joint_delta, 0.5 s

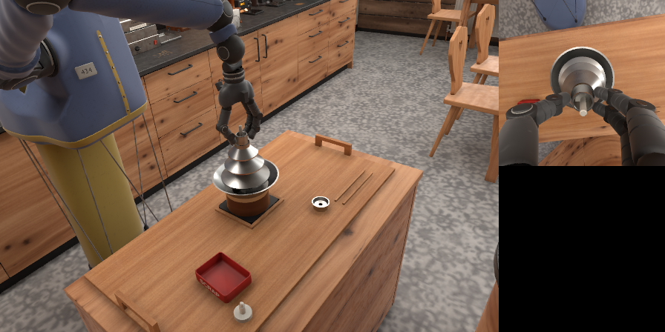R joints 119 16 -115 108 -66 21 110, 699 28 293, 1 0 -100, 34 94 1, 39, tips 0 -31 177, 15 30 178, -15 30 178. Torso joints 715. Base. Camera 1296 -820 863, -47 69 -55, 85 51 -8

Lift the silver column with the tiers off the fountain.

R496501499502502494501490t500504500i500492501m500497500 B500500500
